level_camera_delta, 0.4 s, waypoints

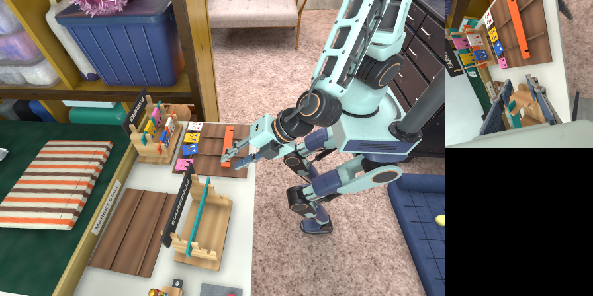R -3 517 377, -62 77 14, 76 64 -10, 39. Base. Camera 642, -5 77 63, 100 7 0

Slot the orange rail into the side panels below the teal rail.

R485537609489496444500 B500500500
